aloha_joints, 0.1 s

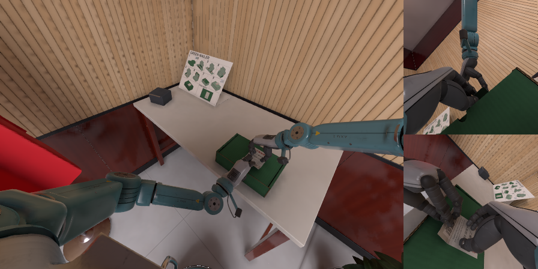R joints 108 9 -143 71 -25 14 137, 590 -47 870, 3 -2 -100, 54 84 0, 32, tips 15 22 124, 21 69 124, 4 69 125. L joints 42 19 -85 84 -80 -55 121, 536 -27 874, 83 -36 -42, -38 17 -91, 0, tips 16 -40 124, 22 -51 126, 4 -51 125. Torso joints 305. Base. Head 22 44. Camera 144 30 1364, 67 27 -69, 37 -93 0
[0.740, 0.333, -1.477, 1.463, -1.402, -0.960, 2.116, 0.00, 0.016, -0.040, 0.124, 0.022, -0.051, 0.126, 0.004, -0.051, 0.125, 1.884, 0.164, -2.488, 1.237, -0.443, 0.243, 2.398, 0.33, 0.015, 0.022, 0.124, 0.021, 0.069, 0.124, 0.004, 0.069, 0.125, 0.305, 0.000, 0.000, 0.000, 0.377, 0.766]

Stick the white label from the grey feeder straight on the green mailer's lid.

[0.744, 0.334, -1.473, 1.468, -1.395, -0.954, 2.111, 0.00, 0.016, -0.039, 0.124, 0.022, -0.052, 0.126, 0.004, -0.053, 0.125, 1.853, 0.170, -2.478, 1.224, -0.449, 0.234, 2.380, 0.12, 0.016, 0.033, 0.122, 0.020, 0.064, 0.124, 0.004, 0.067, 0.124, 0.304, 0.000, 0.000, 0.000, 0.375, 0.766]
